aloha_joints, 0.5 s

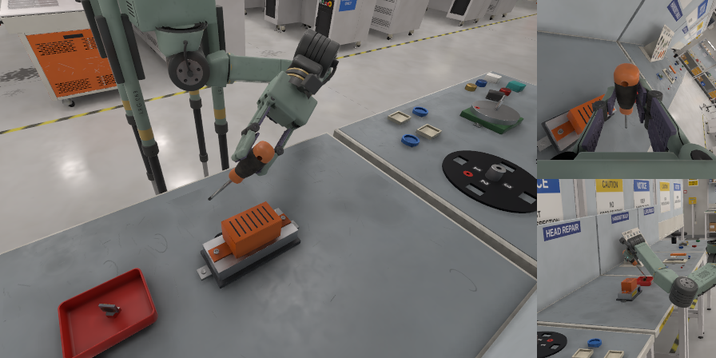R joints -74 81 65 122 65 53 -22, 699 -76 221, 41 -82 -41, -56 -58 59, 32. Torso joints 603. Base. Camera 1000 -266 499, -60 44 -67, 56 83 4
[-1.296, 1.410, 1.128, 2.130, 1.143, 0.923, -0.380, 0.26, 0.603, 0.000, 0.000, 0.000]

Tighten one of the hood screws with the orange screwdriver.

[-1.096, 1.439, 1.132, 2.140, 1.364, 0.852, 0.054, 0.00, 0.604, 0.000, 0.000, 0.000]
